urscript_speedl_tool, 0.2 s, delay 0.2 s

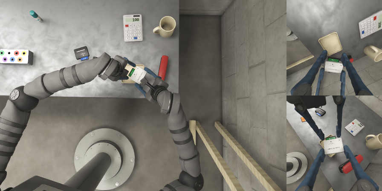R 1 970 162, -41 76 51, 53 -26 81, 68. L -69 976 200, 28 95 13, 51 -26 82, 52. Camera 1102, 0 100 8, 100 0 0

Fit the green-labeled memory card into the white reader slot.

speedl(in_tool([0.019, -0.014, 0.030, -0.17, -0.05, 0.36]), a=5) # right
rq_move(134) # right
speedl(in_tool([0.131, 0.001, -0.030, -0.09, 0.15, -0.01]), a=5) # left
rq_move(149) # left
